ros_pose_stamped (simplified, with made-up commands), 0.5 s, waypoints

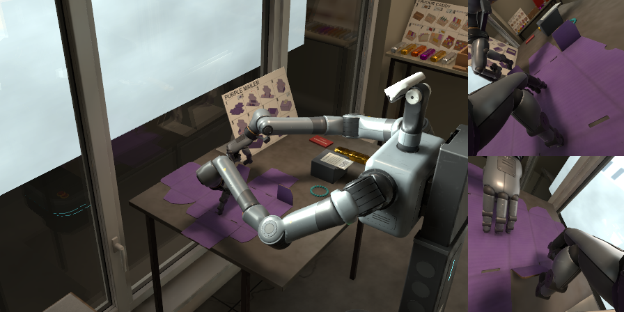R 712 -17 65, 1 0 -100, 66 75 0, 12, tips 15 14 108, 25 42 64, 6 44 75, -13 40 67. L 620 152 16, 3 -3 -100, -1 100 -4, 96, tips 16 13 121, 29 -106 123, 6 -107 125, -18 -107 121. Camera -403 1477 1263, 51 -68 -53, -80 -60 0
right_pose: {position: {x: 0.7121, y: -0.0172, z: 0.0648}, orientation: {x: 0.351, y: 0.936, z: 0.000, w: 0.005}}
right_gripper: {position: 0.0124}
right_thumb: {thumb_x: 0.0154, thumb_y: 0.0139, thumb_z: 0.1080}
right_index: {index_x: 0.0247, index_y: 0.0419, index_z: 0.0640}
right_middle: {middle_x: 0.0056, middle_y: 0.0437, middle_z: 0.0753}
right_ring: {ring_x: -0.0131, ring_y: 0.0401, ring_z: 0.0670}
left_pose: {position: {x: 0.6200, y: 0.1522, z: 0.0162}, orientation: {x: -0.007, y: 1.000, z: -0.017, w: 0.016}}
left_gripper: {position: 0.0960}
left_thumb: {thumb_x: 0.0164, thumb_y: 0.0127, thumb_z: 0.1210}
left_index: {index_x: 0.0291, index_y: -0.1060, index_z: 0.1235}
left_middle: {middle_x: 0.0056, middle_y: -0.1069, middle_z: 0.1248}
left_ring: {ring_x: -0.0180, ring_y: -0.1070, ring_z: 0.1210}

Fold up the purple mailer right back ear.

right_pose: {position: {x: 0.7181, y: 0.0418, z: 0.0492}, orientation: {x: 0.351, y: 0.936, z: 0.001, w: 0.002}}
right_gripper: {position: 0.0111}
right_thumb: {thumb_x: 0.0172, thumb_y: 0.0151, thumb_z: 0.1082}
right_index: {index_x: 0.0243, index_y: 0.0416, index_z: 0.0643}
right_middle: {middle_x: 0.0056, middle_y: 0.0436, middle_z: 0.0753}
right_ring: {ring_x: -0.0131, ring_y: 0.0401, ring_z: 0.0673}
left_pose: {position: {x: 0.6184, y: 0.1538, z: -0.0069}, orientation: {x: -0.003, y: 1.000, z: -0.003, w: 0.002}}
left_gripper: {position: 0.0878}
left_thumb: {thumb_x: 0.0171, thumb_y: 0.0079, thumb_z: 0.1221}
left_middle: {middle_x: 0.0056, middle_y: -0.1028, middle_z: 0.1272}
